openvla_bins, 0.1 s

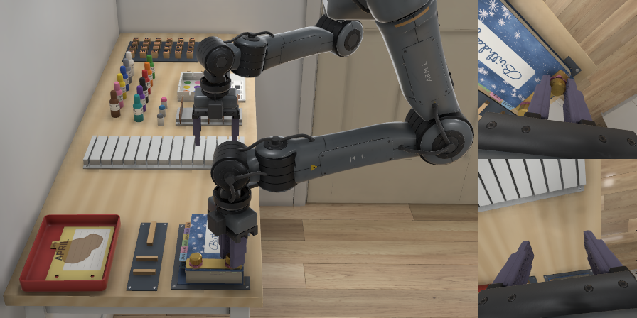R -53 -47 1472, -1 85 53, 100 1 0, 75. L -12 186 1215, 0 84 54, 59 44 -68, 23. Base. Camera 872, 1 -84 -54

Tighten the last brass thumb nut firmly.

128 128 128 128 128 128 205 128 128 128 128 165 152 0 128 128 128
